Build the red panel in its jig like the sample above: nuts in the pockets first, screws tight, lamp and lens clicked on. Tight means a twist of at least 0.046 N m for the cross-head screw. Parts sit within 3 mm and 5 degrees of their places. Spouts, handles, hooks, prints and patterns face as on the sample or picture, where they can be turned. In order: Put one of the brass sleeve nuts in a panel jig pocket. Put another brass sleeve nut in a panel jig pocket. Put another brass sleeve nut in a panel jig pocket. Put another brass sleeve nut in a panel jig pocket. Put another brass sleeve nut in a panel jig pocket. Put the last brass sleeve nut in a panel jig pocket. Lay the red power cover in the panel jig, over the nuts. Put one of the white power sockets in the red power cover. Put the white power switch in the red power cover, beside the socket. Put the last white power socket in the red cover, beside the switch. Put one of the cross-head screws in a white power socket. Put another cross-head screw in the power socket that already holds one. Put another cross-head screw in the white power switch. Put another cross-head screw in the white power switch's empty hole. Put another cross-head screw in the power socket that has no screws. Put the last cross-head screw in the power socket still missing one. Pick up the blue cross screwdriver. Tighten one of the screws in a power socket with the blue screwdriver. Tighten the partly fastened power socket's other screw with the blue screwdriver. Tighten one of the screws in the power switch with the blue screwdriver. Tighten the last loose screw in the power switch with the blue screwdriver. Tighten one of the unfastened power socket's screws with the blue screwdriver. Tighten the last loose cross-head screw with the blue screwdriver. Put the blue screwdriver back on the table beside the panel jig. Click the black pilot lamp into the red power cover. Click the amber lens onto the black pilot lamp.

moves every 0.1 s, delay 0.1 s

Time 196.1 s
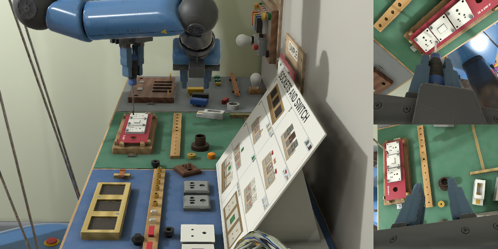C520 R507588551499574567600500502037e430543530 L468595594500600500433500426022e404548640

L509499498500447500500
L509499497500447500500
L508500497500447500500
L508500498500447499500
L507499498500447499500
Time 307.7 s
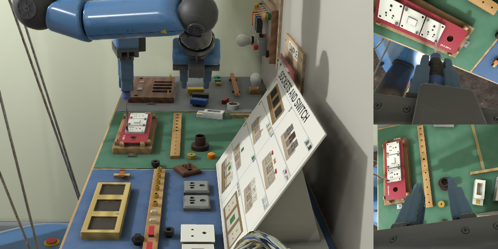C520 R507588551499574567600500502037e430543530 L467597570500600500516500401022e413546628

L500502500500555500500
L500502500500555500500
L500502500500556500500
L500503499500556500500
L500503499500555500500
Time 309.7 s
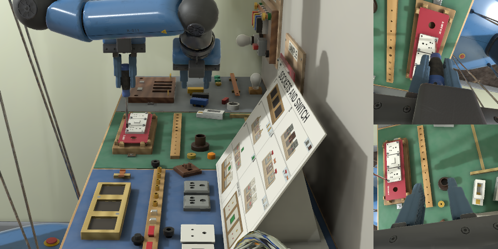C520 R507588551499574567600500502037e430543530 L467596570500600500402500480022e413546628

L501501500500446500500
L500500500500466500500
hold
hold
L500500500500500500500
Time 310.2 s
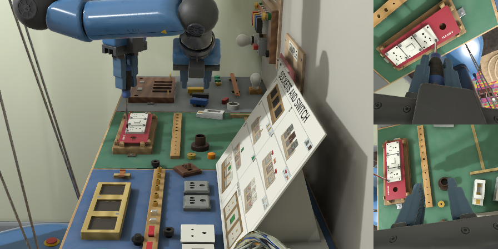C520 R507588551499574567600500502037e430543530 L467596570500600500433500426022e413546628

hold
L500503500
L500506500500504500500
L500504500500515500500
L500503500500525500500
L499503500500529500500
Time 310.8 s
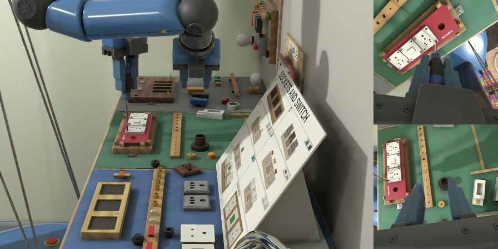C520 R507588551499574567600500502037e430543530 L467597570500600500423500437022e413546628

L499503500500530500500
L499503500499529500500
L500503500499525500500
L500503500500518500500
L500503500500512500500
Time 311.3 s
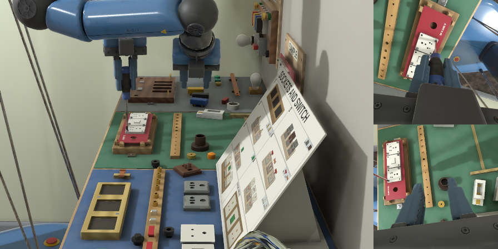C520 R507588551499574567600500502037e430543530 L467597570500600500402500481022e413546628

L500503500500509500500
L500503500499509500500
L499503500499509500500
L499503500499510500500
L499503500500515500500
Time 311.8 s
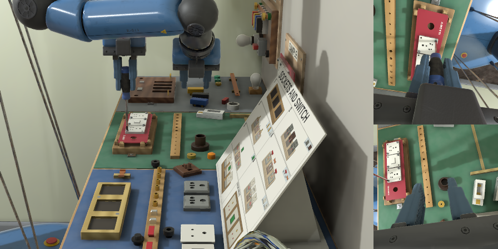C520 R507588551499574567600500502037e430543530 L467597570500600500400500498022e413546628

L500503500500521500500
L500503500500524500500
L499503500499523500500
L499503500499518500500
L500503500500513500500
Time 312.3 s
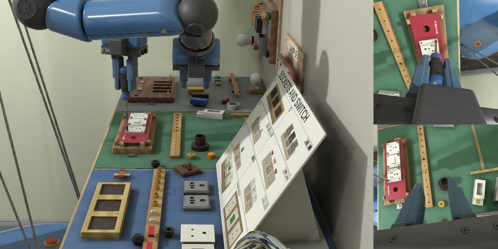C520 R507588551499574567600500502037e430543530 L467597570500600500406500534022e413546628

L500503500500510500500
L499503500499510500500
L500500500500499500500
hold
hold
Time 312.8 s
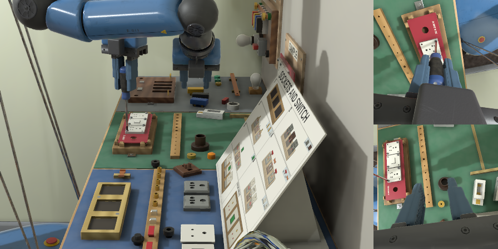C520 R507588551499574567600500502037e430543530 L467597570500600500408500540022e413546628

hold
hold
L500500500500492500500
L500500500500485499500
L500497500500489499500
L500493501499495500500
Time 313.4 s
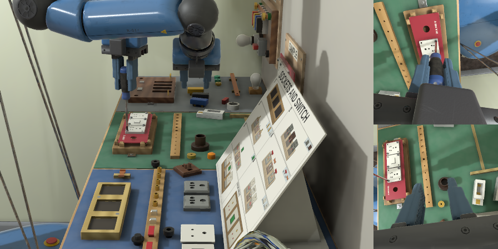C520 R507588551499574567600500502037e430543530 L467597570500600500404500529022e413546628

L501492505496492501500
L502494510493484502500
L505494517489473504500
L507493523486465506500
L508494526484461508500
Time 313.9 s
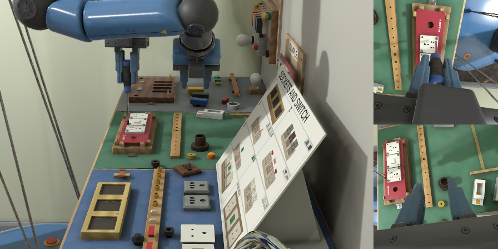C520 R507588551499574567600500502037e430543530 L468594574498599489400498501022e410547633

L508496525484461509500
L508498524484462512500
L508500524484462515500
L508503524484463517500
L508505523484465519500
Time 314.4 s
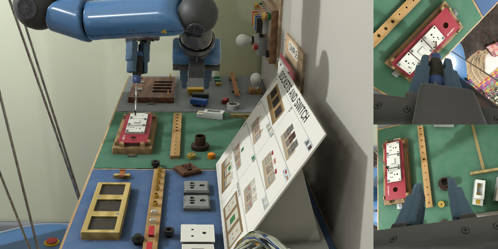C520 R507588551499574567600500502037e430543530 L472592588499590457428469437022e399549644

L508508523484466522500
L508509522485469523500
L506508517488476518500
R499500501 L504505511492484512500
R495500505 L501503505496492506500
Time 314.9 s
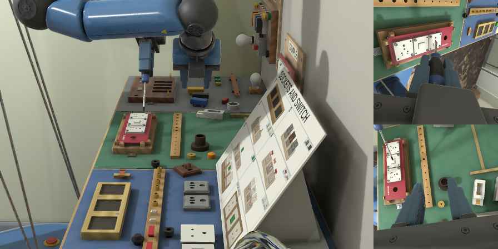C520 R508588551499574567600500502037e430543530 L476596600501573432492432427022e396549644

R490500511 L500501502
R483499522
R476499531 L500499500500500500500
R471500536
R470500537
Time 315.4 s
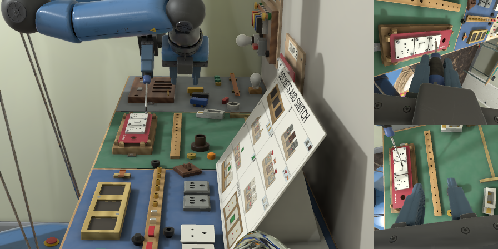C520 R500588560498575567600500502037e422546533 L476597602502570429501429430022e395549644

R470499537
R471499536
R471500536
R473500533
R480500524
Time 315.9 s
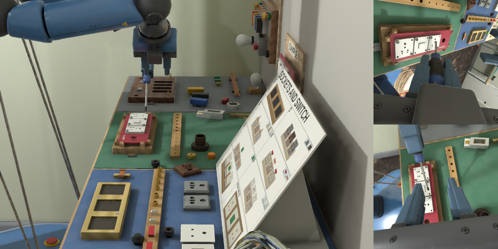C520 R483588580499575566600500502037e404549537 L476597602502570429501429430022e395549644

R488500515
R495500507
hold
hold
R500503503
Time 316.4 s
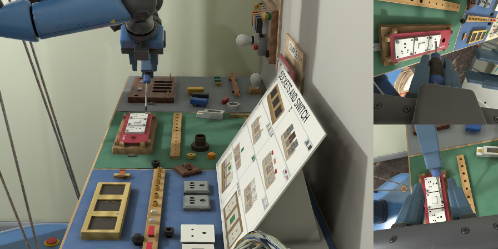C520 R477588588498574567600500502037e399549536 L476597602502570429501429430022e395549644

R500508508
R500516515
R500522520
R501522520
R501519517
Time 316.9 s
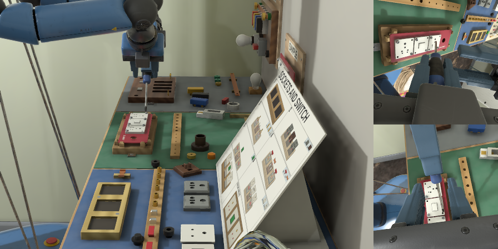C520 R476595594498574567600501502037e400549536 L476597602502571429501429429022e395549644

R500513511
R499506506
R500502502
hold
hold
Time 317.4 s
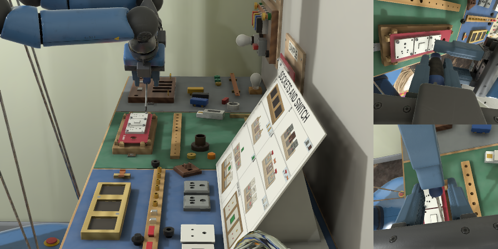C520 R477601600498574567600500502037e402549537 L476597602502570429501429430022e395549644

R500499500500500500471
hold
hold
hold
hold
hold
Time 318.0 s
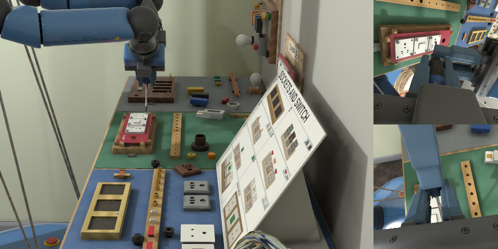C520 R477601600498574567600500502020e402549537 L476597602503571429501429429022e395549644

R500500500
hold
hold
L499500500500500500514
hold
hold
L500499500
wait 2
L500498502
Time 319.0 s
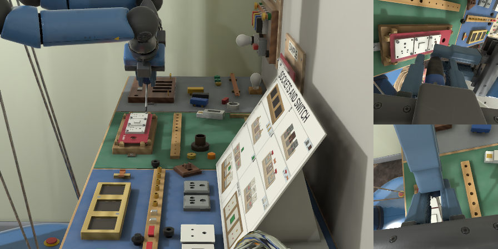C520 R477601600498574567600500502020e402549537 L476597602502570429501429429036e395549644

L500494506
L500487513
L499478521
L499474525
L500476525
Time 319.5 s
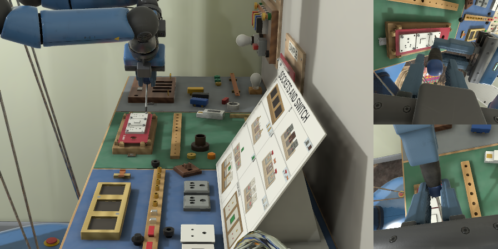C520 R477601600498574567600500502020e402549537 L476589609503570429501429430036e395549644

L500483518
L500492508
hold
hold
hold
R499502503498493496500 L507500502
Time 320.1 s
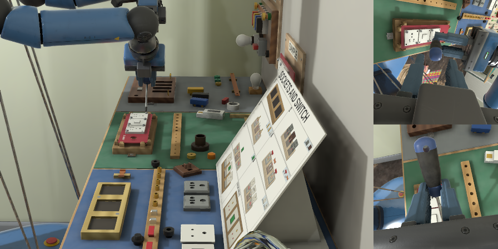C520 R477601600498574567600500502020e402549537 L476583615503570429501429430036e396549644

R499504507495486491500 L516500506
R500507510492479487500 L529500512
R500509512491474484500 L540500516
R501509513490472483500 L546500518
R501509513490471483500 L546500519
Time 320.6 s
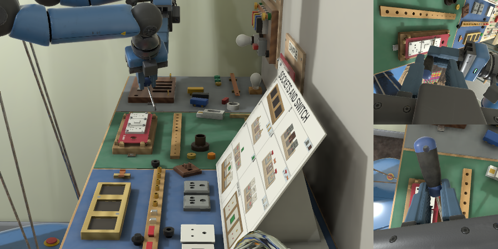C520 R476604604495582558593483533020e406548539 L488584620502570429501429430036e408548646

R501509513490471484500 L545499519
R500509512490471485500 L542499517
R500508512491470486500 L532499512
R500508513491469487500 L520499508
R500508513491468489500 L509500504
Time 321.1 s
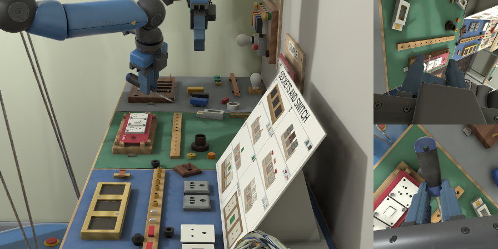C520 R476610611494592538552470580020e413547545 L511583630502570429501429430036e432542653

R500508512491468491500
R500508512491468492500
R500507513491467493500
R500507513490467494500
R501508512490468494500
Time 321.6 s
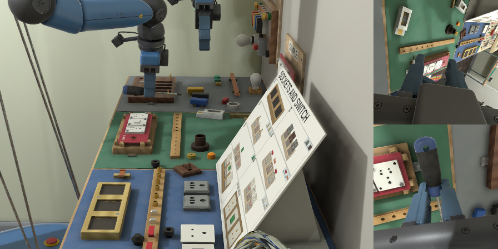C520 R476615618494598517489482598020e421544555 L513584631502571429501429429036e434541653

R501513511491470494500
R501518510493474495500
R501525506496484497500
R500529502498494499500
R500521500
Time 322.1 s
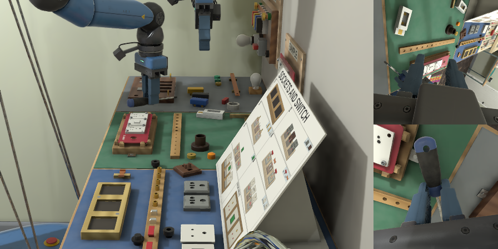C520 R477624624500600501442499581020e427539567 L513584631503571429501429429036e434541653

R500509500
R500503500
hold
hold
hold
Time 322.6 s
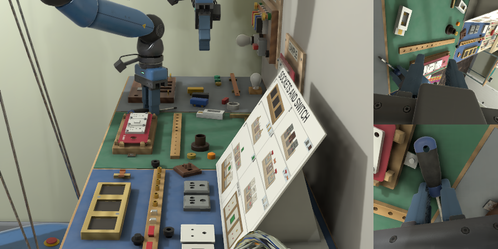C520 R477630624500600500441500581020e429537570 L513584631502571429501429429036e434541653

R500500500500500500515
hold
hold
hold
hold
hold
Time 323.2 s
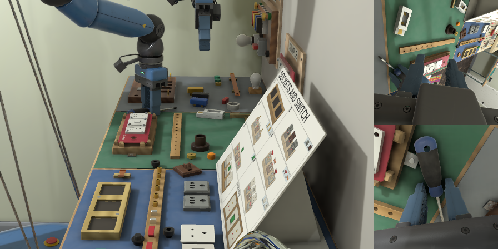C520 R477630624500600500441500581035e429537570 L513584631502570429501429430036e434541653

hold
hold
R500490499
R500479497500500500488
R500474486500501500500
R500474472500503500500
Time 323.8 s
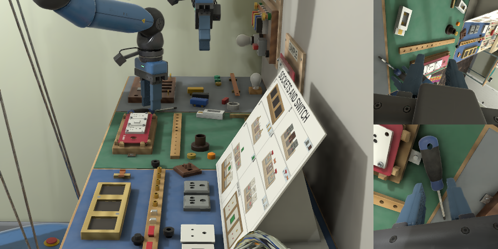C520 R477624623500600500441500581035e427539567 L513584631502570429501429430036e434541653

R500484459500505500500
R501495449500506500500
R501500445499506500500
R501501445499505500500
R501501445500505500500
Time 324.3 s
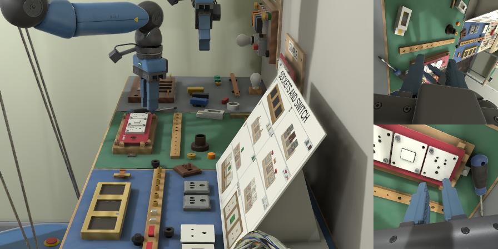C520 R478619598500600500449500586023e417546550 L513584631502570429501429430036e434541653

R500501445500506500500
R500500445499506500500
R501500445499506500500
R502501446499506500500
R501501446499506500500
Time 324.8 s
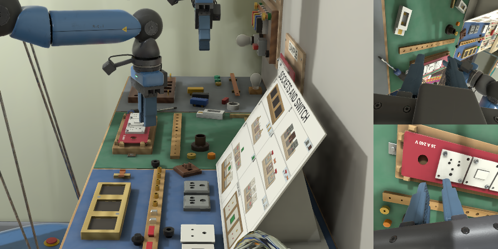C520 R479619567500600501459499591023e406548539 L513584631503570429501429430036e434541653

R501500445499506500500
R501500445499506500500
R502501446499506500500
R502501445499505500500
R502500445499505500500
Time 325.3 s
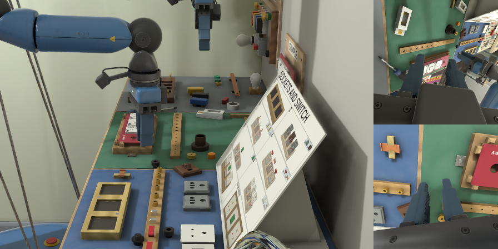C520 R481619537500600501469499595023e402549537 L513584631503570429501429430036e434541653

R502500445499506500500
R502500445499506500500
R502500445499506500500
R502500445499506500500
R502501445499506500500
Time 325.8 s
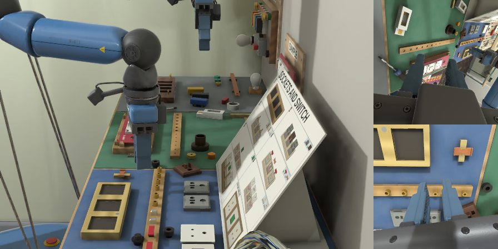C520 R482619507500600500480499598023e407548534 L513584631503570429501429430036e434541653

R502500445499506500500
R502500445500505500500
R502500444500505500500
R502500444499506500500
R502499446499506500500
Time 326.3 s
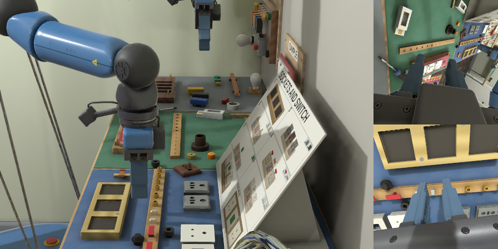C520 R483620476500600501491499600023e419546524 L513584631503570429501429430036e434541653

R501499450499505500500
R501499461499504500500
R501499475499503500500
R500499488
hold
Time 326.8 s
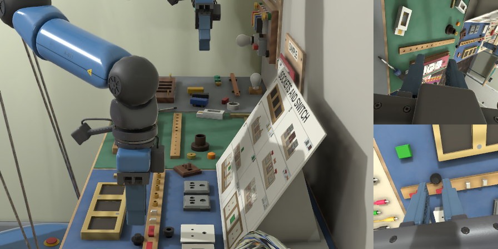C520 R484620455500600500499500600023e429540509 L513584631502571429501429429036e434541653

R500500500500500500500
hold
hold
R501508502
R501517503
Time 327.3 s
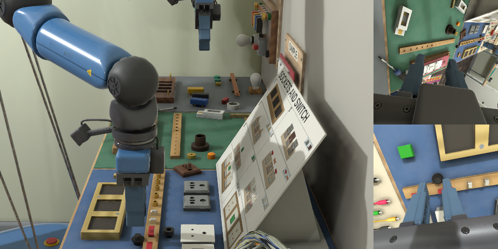C520 R485620455500600500499500600023e429539508 L513584631502570429501429429036e434541653

R501518502
R501514501
R500510501
R500506500
hold
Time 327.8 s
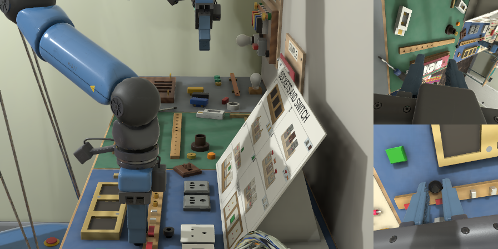C520 R485628456500600500499500600023e432537506 L513584631502571429501429429036e434541653

hold
R499500500500500500484
hold
hold
hold
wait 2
